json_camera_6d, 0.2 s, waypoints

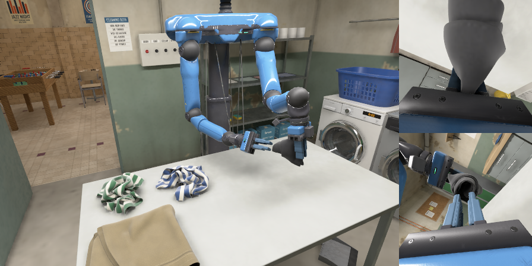R 295 55 1000, 65 11 -75, -31 94 -13, 16. L 395 84 900, 17 95 25, 73 -29 62, 13. Base. Camera 1476, -3 -92 -39
{"right": {"position": [0.295, 0.055, 1.000], "rotation": [-0.691, -0.319, -0.648, -0.312, 0.941, -0.131], "gripper": 0.016}, "left": {"position": [0.395, 0.084, 0.900], "rotation": [-0.661, -0.078, 0.747, 0.732, -0.290, 0.617], "gripper": 0.013}, "base": [0.000, 0.000, 0.000]}

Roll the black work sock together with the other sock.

{"right": {"position": [0.295, 0.055, 1.000], "rotation": [-0.692, -0.319, -0.648, -0.311, 0.941, -0.131], "gripper": 0.016}, "left": {"position": [0.394, 0.083, 0.900], "rotation": [-0.661, -0.077, 0.746, 0.731, -0.292, 0.617], "gripper": 0.008}, "base": [0.000, 0.000, 0.000]}
